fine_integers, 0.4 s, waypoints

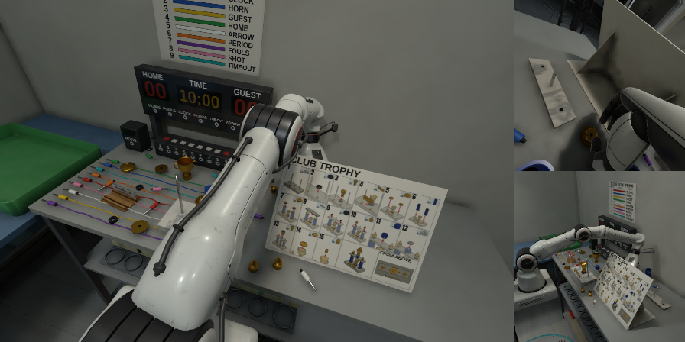R 694 -180 47, 3 2 -100, -86 -50 -3, 19, tips 24 38 155, 24 95 156, 9 62 106, -14 57 94, -31 55 85. Base. Camera 17 -106 634, 77 16 -62, 27 -96 8
69383,-18048,4671,-26985,15511,-199,1889,2395,3822,15471,2419,9517,15616,869,6166,10566,-1407,5711,9408,-3067,5508,8505,0,0,0

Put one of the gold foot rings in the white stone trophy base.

69334,-18115,485,-26960,15495,-308,1889,2380,3801,15404,2413,9516,15612,837,6216,10526,-1409,5713,9422,-3041,5510,8517,1,4,0
